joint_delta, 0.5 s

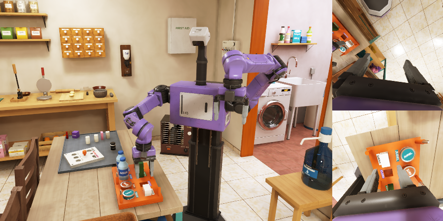R joints 75 12 112 62 25 123 -40, 605 -62 950, 0 0 -100, 67 -74 0, 51. L joints 152 33 38 79 -4 -115 62, 520 274 1231, 0 0 -100, 0 100 0, 94. Torso joints 767. Base. Camera 1445 456 1534, -86 -42 -29, -44 90 0

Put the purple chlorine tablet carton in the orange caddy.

R510744521763538603504501 L500500500501499501500500 B500500500
